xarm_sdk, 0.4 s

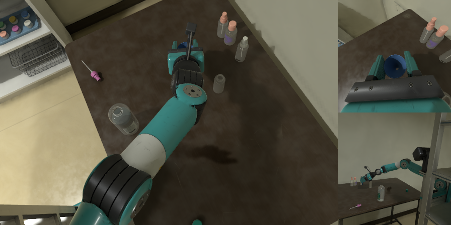R 796 398 122, 35 79 -49, 91 -41 0, 47. Camera 621 -12 807, 6 34 -94, 90 -43 -10
arm.set_servo_cartesian([796.1, 397.7, 121.8, 179.8, -60.4, 66.2])
arm.set_gripper_position(421)

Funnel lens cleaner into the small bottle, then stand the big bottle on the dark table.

arm.set_servo_cartesian([835.2, 321.5, 155.0, 180.0, -60.3, 63.0])
arm.set_gripper_position(371)
